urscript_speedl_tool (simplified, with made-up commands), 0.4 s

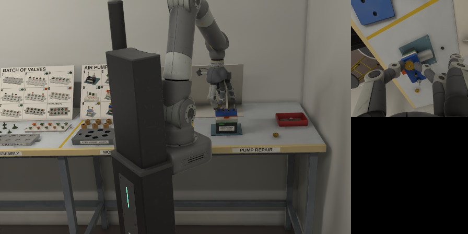R 162 580 1782, -1 100 -1, 54 1 84, 19, tips 0 -22 175, 30 107 171, 0 20 177, -30 100 174. Base. Camera 1521, -2 33 94, 100 5 0

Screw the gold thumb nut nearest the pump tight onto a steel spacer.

speedl(in_tool([0.000, 0.000, 0.000, -0.02, 0.00, 1.86]), a=5)
rq_move(248)
set_thumb([0.000, 0.000, 0.000])
set_index([0.000, 0.000, 0.000])
set_middle([0.000, 0.000, 0.000])
set_ring([0.000, -0.003, 0.001])
set_base([0.000, 0.000, 0.000])
